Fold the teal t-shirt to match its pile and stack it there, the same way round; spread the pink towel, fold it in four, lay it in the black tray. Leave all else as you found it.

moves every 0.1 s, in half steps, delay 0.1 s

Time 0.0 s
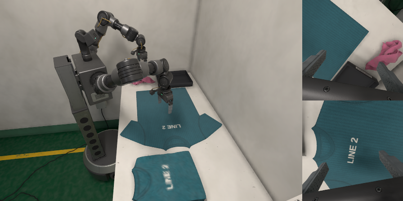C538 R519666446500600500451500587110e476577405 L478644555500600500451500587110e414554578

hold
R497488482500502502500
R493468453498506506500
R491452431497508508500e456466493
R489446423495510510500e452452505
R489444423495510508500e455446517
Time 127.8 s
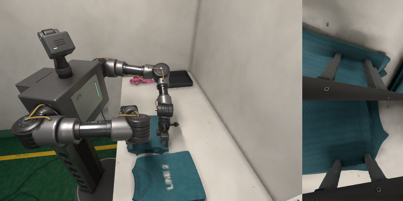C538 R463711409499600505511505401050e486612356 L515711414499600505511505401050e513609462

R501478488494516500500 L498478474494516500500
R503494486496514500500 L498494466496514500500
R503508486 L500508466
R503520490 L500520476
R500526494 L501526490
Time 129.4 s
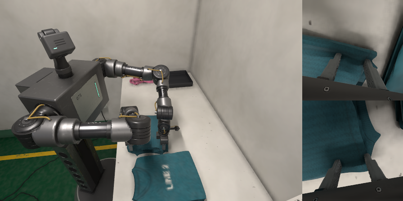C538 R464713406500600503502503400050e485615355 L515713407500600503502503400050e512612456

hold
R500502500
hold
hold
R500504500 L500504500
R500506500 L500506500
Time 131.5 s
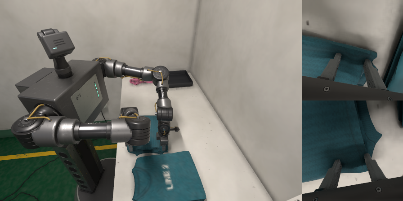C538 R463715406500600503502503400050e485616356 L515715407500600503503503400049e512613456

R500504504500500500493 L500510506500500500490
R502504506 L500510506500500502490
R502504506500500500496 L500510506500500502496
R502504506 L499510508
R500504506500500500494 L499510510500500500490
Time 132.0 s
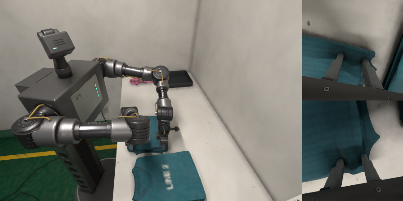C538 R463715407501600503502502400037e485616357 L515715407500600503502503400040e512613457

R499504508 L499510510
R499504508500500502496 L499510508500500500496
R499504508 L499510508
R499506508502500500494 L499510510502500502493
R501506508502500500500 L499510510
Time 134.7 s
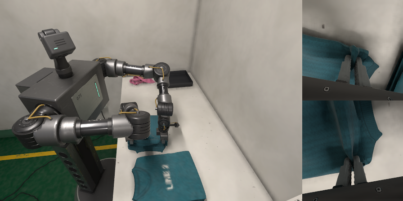C538 R463710412500600502502502400007e485613361 L515711413500600503502503400010e513609463

R500472502 L500470502
R500474502 L500472504
R500484502 L500482502
hold
hold
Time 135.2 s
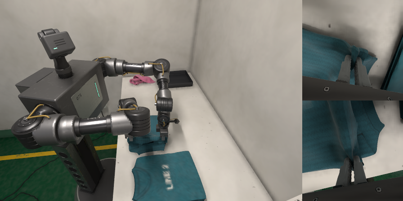C538 R463704413500600502502502400007e485609361 L515704414500600503502503400010e514605465

hold
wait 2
R500512498 L500512498
R500524498498500500500 L500524496498500500500
R500530496 L500532496
R502530496498500500500 L500530496496500500500
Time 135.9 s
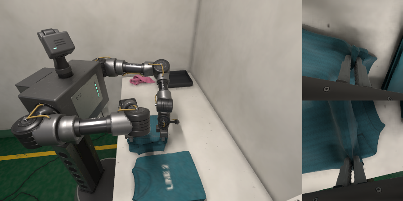C538 R463707413500600502502502400007e485612362 L515707413500600502502502400010e513608464

R502530496 L500530496
R500530496496500500511 L500528494496500500511
R501520492494500500500e497504514 L501520490494500500500
R501508488492500499522e497496518 L501508488492500499521
R501500486490500499500 L501500488490500499500
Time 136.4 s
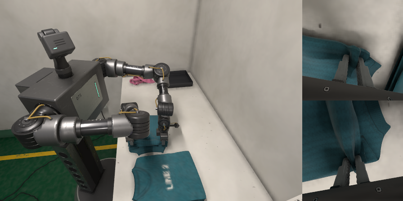C538 R464714411500600498502498400025e484615364 L515713412500600499502499400028e513613465

R499498486490500499512 L499498488490500499511e501498514
R501496486490500499500 L499498486490500499500e501500512
R501496486490500499511 L501498486490500499511e501500512
R499498486490500499500 L501498486488500499500
R499498486490500499511 L501496488488500499510
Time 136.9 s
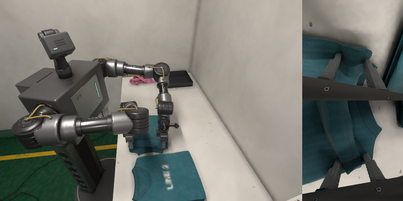C538 R464713408501599490502490401052e484613367 L515713408500600490502490400053e513613468

R499496488490500499500 L499496488490500499500
R501496488490500499500 L499496490492500499500
R501498492492500499500 L499498492494500500500
hold
R500500498 L500500498
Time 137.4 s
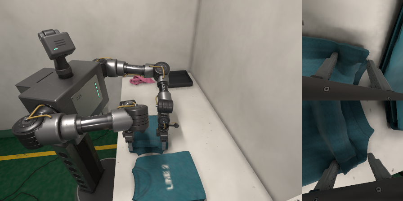C538 R464712405501599483502483402063e483612370 L515712406501599483502483401063e514613471

hold
hold
hold
R502502500508500501497 L496492498506500500500
R502504502516498501500 L492484495516500501500
R502506500520500501500 L490488493524500502500
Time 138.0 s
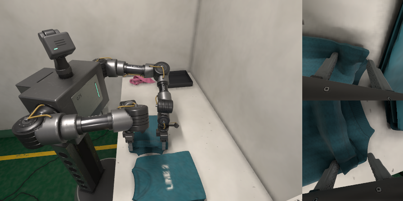C538 R464713405501599487502487401060e484613366 L515711406500599487502487401063e514612467

R500506498520500501500 L490500493528500500500
R500506500522500501500 L490508495528500500500
R498506502522500501500 L490510497526500500500
R498506502520500499500 L494512500518500501500
R500506500516500499500 L496516500
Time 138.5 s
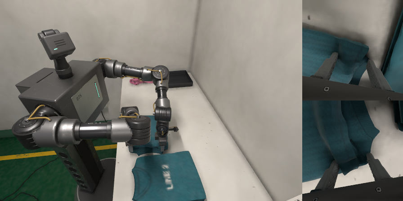C538 R464714405500600505502505400060e486616353 L512712404500600508502508400063e511611450

R500504500510500501500 L500516502
L500514500
hold
L500504500500500500497
hold
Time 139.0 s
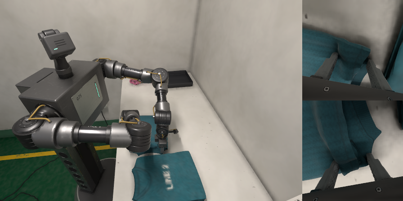C538 R464715405500600509502509400060e486617349 L512715405500600509502509400063e511613449

hold
L500500500
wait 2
R500506500 L500506500
R500510500 L500510500
R500510500 L500510500
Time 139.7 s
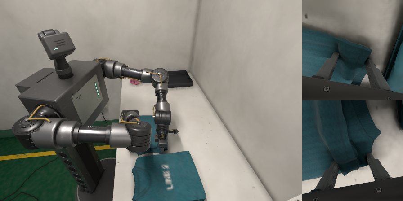C538 R464715405500600509502509400060e485618349 L512715405500600509502510400060e510614449

hold
hold
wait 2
R500504502502500500493 L500506502502500500493
R500504504504500500490 L500506506502500500490
R500504506504500500500 L499506508504500500500
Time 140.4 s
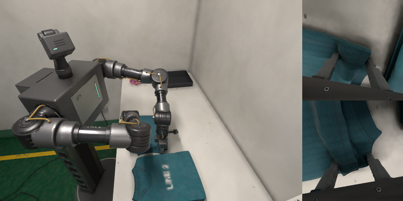C538 R464716406500600510502510401051e485619349 L512715405500599510502510401054e510614448

R502504506504500500492 L501506508502498500492
R501504508 L501506508504498500500
R500504506502500500495 L499506508502500500495
R499504508504500500500 L499506508504500500500
R500504506504500500496 L501506508504500500495
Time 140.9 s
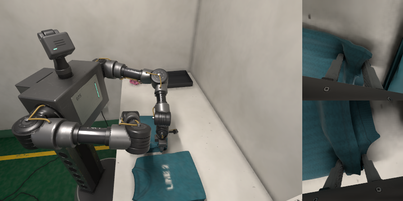C538 R464716407500599513502513401039e485619348 L512715406500599513502513401040e510614448

R500504506504500500500 L501506508504500500500
R500504506504500500495 L499506508504500500494
R501504508 L499506510504500500500
R502504506504500502495 L499506508504500500495
R500504506504500500500 L501506508506500500500
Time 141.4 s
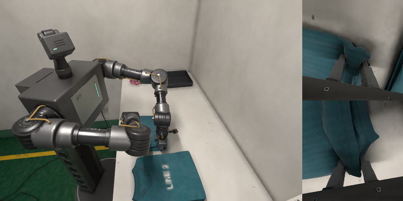C538 R464715408500599516502516401028e485620347 L512715408500599516502516401029e510613447

R500504506506500500495 L501506508506500500494
R499504508506500500500 L499506508506500500500
R502504506506500500495 L499506508506500500493
R500504506508500501500 L501506508508500501500
R500504506508500501494 L501506508508500501493
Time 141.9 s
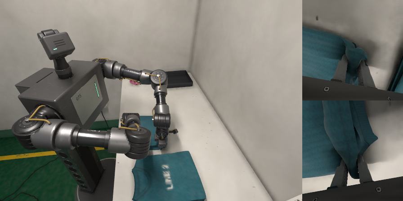C538 R464715409500598520502520402020e485621344 L512715409500598520502520402021e509613445

R500504506510500501500 L499506508510500501500
R500502506510500501492 L499506508510500501491
R500502506508500501492 L499506508508500501491
R500504506502500502494 L500506506502500500493
R500504506500500502494 L500506506500500500493
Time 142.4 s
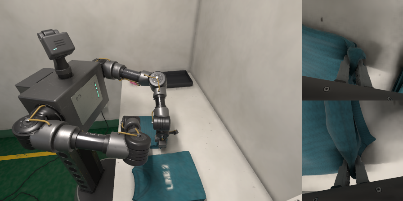C538 R464715411500596527502527404011e484624339 L512715410500596527502527404012e508614441

R500504504500500502495 L502506504500500500494
R500504502500500500495 L500508504500500500494
R500504500500500500495 L500508502500500500494
hold
hold
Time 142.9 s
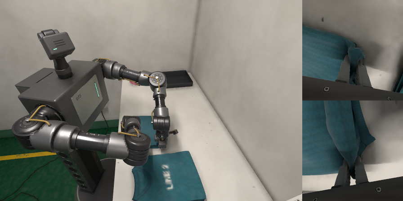C538 R464715411500596527502527404011e484624339 L512715410500596527502527404011e508614441

R500490502496500500500e503482518 L500494504496500502500
R500476502492500501500e506464530 L500480504492500501500
R500468504490500501500 L502470506490500499500
R500466506488500499500 L500468506488500499500
R498464504488500499500 L500464502488500501500
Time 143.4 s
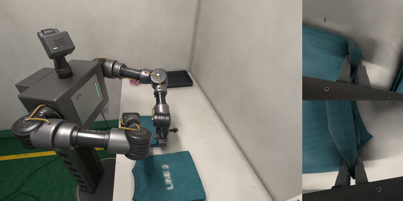C538 R464711411499598522502522403010e486616345 L512711411500597522502522403010e510609447

R500464502488500499500 L500464502488500501500
R500464500490500499500 L500464502490500499500
R500464502490500501500 L500466502490500499500
R500464502488500501500 L500464502490500499500
R500468502488500499500 L500466502490500501500
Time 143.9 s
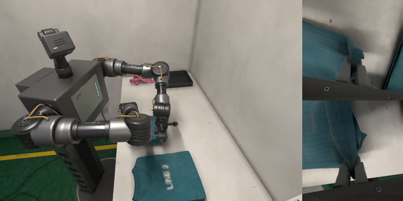C538 R464702412500599513502513401010e486607353 L512702411500599513502513401010e512603456

R500480502 L498478502
hold
L500500498
hold
R498500498
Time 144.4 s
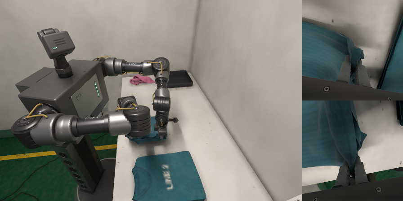C538 R464698412500600509502509400010e486604356 L512698412500600509502509400009e513601458

hold
L498500500498500500500
hold
L500500500
hold
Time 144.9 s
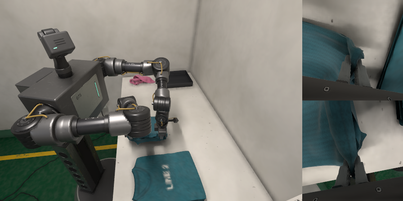C538 R464698412500600509502509400010e486604356 L512698411500600509502509400009e513601459

R500496500 L500496500e498490496
R500488500e500484502 L500488500e498482496
R500474500e500470502 L500474500e500470498
R500460500e500458502 L498460500e500460500
R500448500e500448500 L498446500e500448500
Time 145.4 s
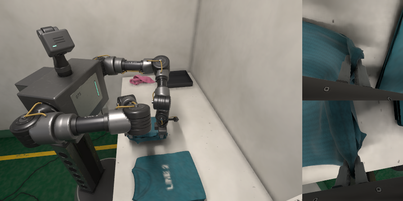C538 R464693412500600509502509400010e486598356 L512694412499600509502509400009e513596459

R498440500e500442500 L498440500e500444500
R498438500e500440500 L500438500e500442502
R500444500e500446500 L502444500e500446500
R500450500e500450500 L500448500e500450500
R500450500e500450500 L500450500e500450500
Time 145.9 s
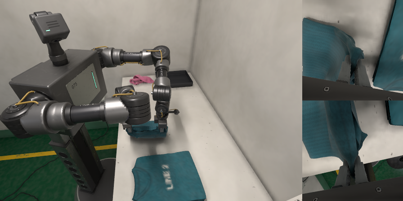C538 R464680412500600509502509400010e486585356 L512680412500600509502509400009e513582459

R500448500e500448500 L500448500e500448500
R498450500e500450500 L500450500e500450500
R498454500e500454500 L500454500e500454498
R500452500e500452500 L500452500e500454498
R500452500e500452500 L500452500e500454498
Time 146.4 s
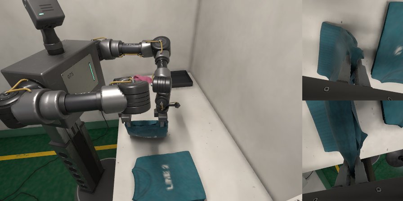C538 R464667412500600509502509400010e486573356 L512667412499600509502509400009e513570459

R500456500e500456502 L500456500e500456498
R500470500e500466502 L498470500e500466498
R500484500 L498484500
hold
hold
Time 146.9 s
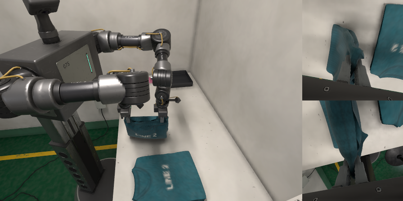C538 R464661412500600509502509400010e486566356 L512661412500600509502509400009e513563459

R500498500
hold
hold
hold
hold
hold
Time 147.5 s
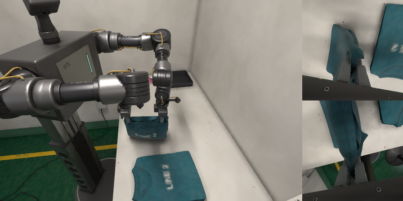C538 R464661412500600509502509400010e486566356 L512661412500600509502509400009e513563459

R500492498 L502492500
R502482498498500500500 L502482500498498500500
R504470498496500500500 L504470500e499468508
R506458498494498500500 L504460502496498498500e497452510
R508444499494498500500 L506444502494498500500e495442514
R508434497494498500500 L508434503494496500500
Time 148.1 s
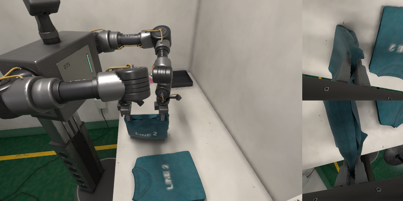C538 R465654412500600507503507400010e486558356 L513655412500600507503507400009e512555461

R510430497492498501500 L510430503494496500500
R512432495492496501500 L510432503494496500500
R514436495492494499500 L510436505494496500500
R517446493494490500500 L510444507494492500500
R521458491494486500500 L511456511494488498500
